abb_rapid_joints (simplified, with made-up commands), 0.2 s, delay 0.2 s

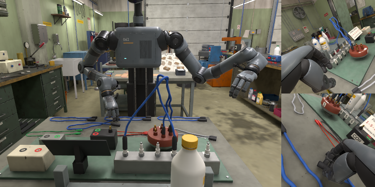R joints -32 46 -41 138 -4 -49 30, 287 -124 30, -6 7 -100, 90 43 -2, 5, tips 16 36 123, 25 59 125, 6 56 124, -13 41 62. L joints -9 35 44 108 91 -92 -37, 422 470 221, 17 -39 -90, -82 45 -35, 24, tips 17 -27 124, 25 -67 124, 6 -67 124, -13 -40 67. Torso joints 724. Base. Camera 1281 107 473, -96 -8 -28, -8 100 -1
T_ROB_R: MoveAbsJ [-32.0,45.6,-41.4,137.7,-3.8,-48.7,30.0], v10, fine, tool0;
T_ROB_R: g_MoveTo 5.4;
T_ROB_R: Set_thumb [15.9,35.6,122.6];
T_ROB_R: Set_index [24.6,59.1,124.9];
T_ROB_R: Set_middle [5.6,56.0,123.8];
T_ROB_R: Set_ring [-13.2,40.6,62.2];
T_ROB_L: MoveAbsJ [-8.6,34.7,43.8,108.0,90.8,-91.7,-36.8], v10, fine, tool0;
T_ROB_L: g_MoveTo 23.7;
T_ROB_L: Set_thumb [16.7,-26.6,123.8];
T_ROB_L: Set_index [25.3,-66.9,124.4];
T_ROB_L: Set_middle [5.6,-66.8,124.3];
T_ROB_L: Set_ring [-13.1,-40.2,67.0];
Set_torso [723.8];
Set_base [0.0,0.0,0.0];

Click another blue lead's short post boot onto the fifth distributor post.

T_ROB_R: MoveAbsJ [-32.3,46.8,-40.8,141.8,-3.0,-51.8,30.1], v100, fine, tool0;
T_ROB_R: g_MoveTo 0.0;
T_ROB_R: Set_thumb [20.4,63.3,111.3];
T_ROB_R: Set_index [23.1,41.8,118.7];
T_ROB_R: Set_middle [5.6,42.2,117.8];
T_ROB_R: Set_ring [-13.3,41.1,58.0];
T_ROB_L: Set_thumb [16.8,-26.7,124.0];
T_ROB_L: Set_index [25.2,-67.3,124.4];
T_ROB_L: Set_middle [5.6,-67.0,124.3];
T_ROB_L: Set_ring [-13.1,-40.2,67.2];
